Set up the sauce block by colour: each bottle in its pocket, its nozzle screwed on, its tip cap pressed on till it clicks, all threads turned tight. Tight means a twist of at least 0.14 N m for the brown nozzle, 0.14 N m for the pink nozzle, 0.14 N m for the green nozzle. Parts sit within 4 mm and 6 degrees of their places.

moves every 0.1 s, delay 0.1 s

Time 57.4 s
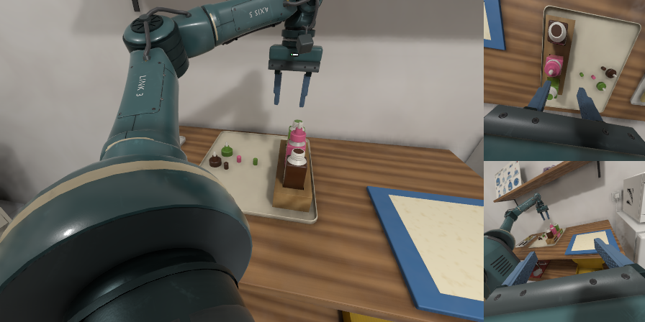C534 R604536205487507599599508512110e578599146 L530546382500600500402499518051e466512349 E561534

L475501516500452500500e486500497
L474501516500452500500
L474500516500451500500e488498496
L474500517500451501500e491497496
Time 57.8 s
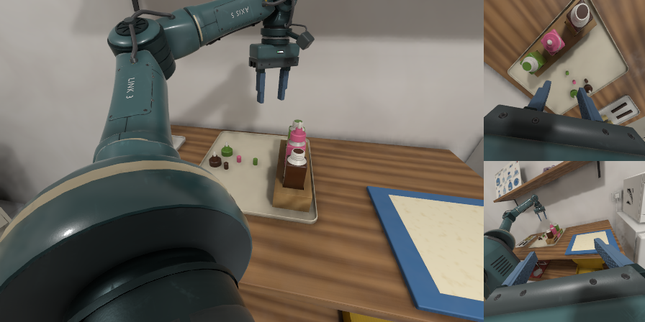C534 R604536205487507599599508512110e578599146 L519546389500600500413500451051e460513348 E561534

L475500517500452501500
L475500516501452501500e492496496
L474500516501451500500e491495495
L474499516501451500500e493497496
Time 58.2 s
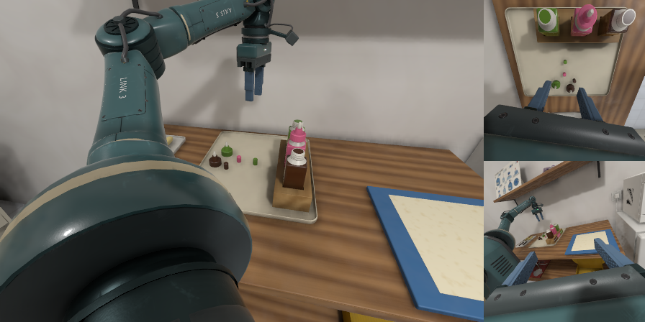C534 R604536205487507599599508512110e578599146 L508546396499600499466499406051e456512346 E561534

L474501517500452500500e495502499
L474507517500452501500
L475515516500452500500
L477530515500455500500
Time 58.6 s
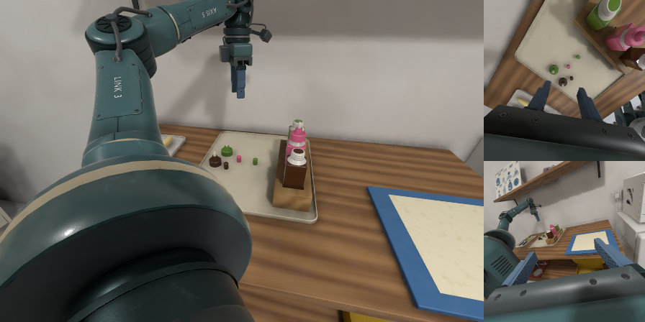C534 R604536205487507599599508512110e578599146 L497547403500600499535499406051e454513345 E561534

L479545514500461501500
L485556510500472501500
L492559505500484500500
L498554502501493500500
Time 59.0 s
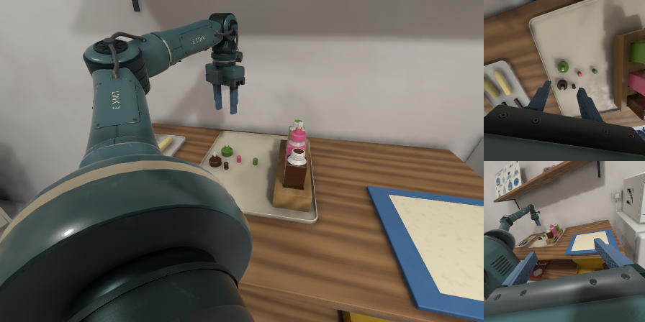C534 R604536205487507599599508512110e578599146 L489564408500600499579500439051e448522347 E561534

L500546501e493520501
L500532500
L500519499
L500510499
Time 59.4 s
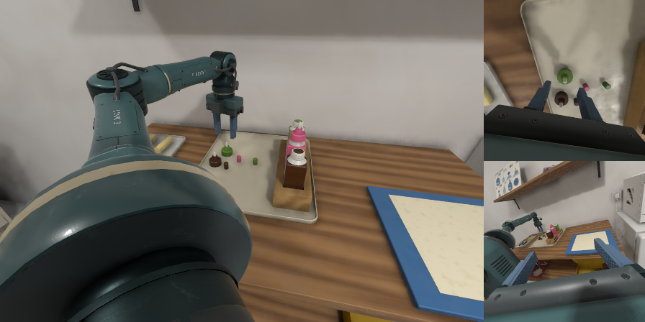C534 R604536205487507599599508512110e578599146 L488583409500600500583500444051e445532347 E561534

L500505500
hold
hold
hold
